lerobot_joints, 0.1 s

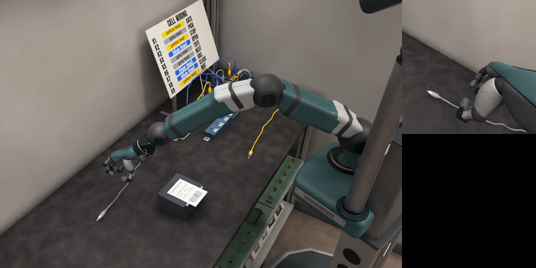R joints -48 55 68 10 31, 554 595 107, -8 38 -92, 91 40 9, 17, tips 17 24 107, 17 69 108, 7 43 74. Torso joints 659. Base. Camera -303 957 1027, 59 -51 -63, -66 -76 0
{"j1.pos": -48.0, "j2.pos": 54.9, "j3.pos": 68.2, "j4.pos": 10.0, "j5.pos": 30.9, "grip.pos": 18, "thumb_x.pos": 17.1, "thumb_y.pos": 24.4, "thumb_z.pos": 106.5, "index_x.pos": 16.9, "index_y.pos": 69.2, "index_z.pos": 107.8, "middle_x.pos": 6.5, "middle_y.pos": 43.4, "middle_z.pos": 73.9, "t1.pos": 659.2, "forward.pos": 0.0, "left.pos": 0.0, "turn_left.pos": 0.0}

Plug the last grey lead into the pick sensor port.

{"j1.pos": -49.1, "j2.pos": 61.3, "j3.pos": 61.2, "j4.pos": 11.3, "j5.pos": 35.4, "grip.pos": 18, "thumb_x.pos": 17.1, "thumb_y.pos": 24.5, "thumb_z.pos": 106.5, "index_x.pos": 16.7, "index_y.pos": 69.1, "index_z.pos": 107.8, "middle_x.pos": 6.5, "middle_y.pos": 43.9, "middle_z.pos": 73.4, "t1.pos": 659.2, "forward.pos": 0.1, "left.pos": 0.0, "turn_left.pos": 0.0}
